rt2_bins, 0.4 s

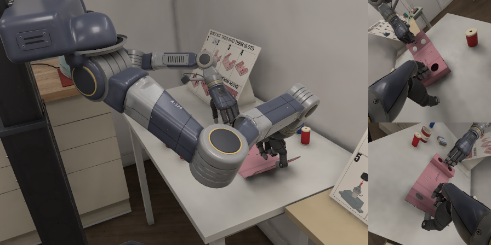R 489 -245 813, 1 -16 -99, -1 99 -16, 26, tips 16 19 106, 16 77 107, 6 44 74, -10 40 66, -21 39 60. L 485 52 806, 1 -2 -100, -1 100 -2, 67, tips 15 -5 124, 21 -90 125, 4 -84 124, -13 -89 122, -27 -91 109. Base. Camera -2 -917 1391, 30 84 -46, 92 -38 -10

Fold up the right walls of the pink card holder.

0 128 106 126 162 128 128 187 128 126 129 128 124 129 128 128 128 128 128 128 128 128 128 128 128 128 128 128 128 58 128 128 128 129 129 129 128 125 128 128 128 128 128 128 128 128 128 128
